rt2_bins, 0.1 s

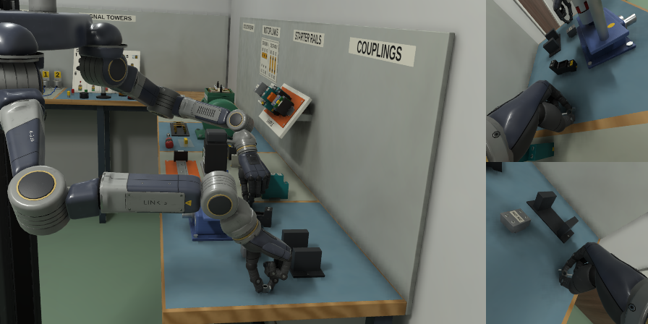R 621 -217 15, 1 0 -100, 82 58 1, 2, tips 15 34 124, 17 59 125, 6 44 70, -10 40 62, -21 40 56. L 500 255 15, 0 -1 -100, -59 81 0, 2, tips 15 -33 124, 16 -58 125, 6 -44 70, -10 -40 62, -21 -39 56. Base. Camera 730 -1155 529, -17 95 -27, 98 19 5

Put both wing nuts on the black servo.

0 128 128 128 128 128 128 255 128 128 128 128 128 128 128 128 127 128 128 127 128 128 128 128 128 128 128 128 128 255 128 128 128 128 128 128 128 128 127 128 128 127 128 128 128 128 128 128
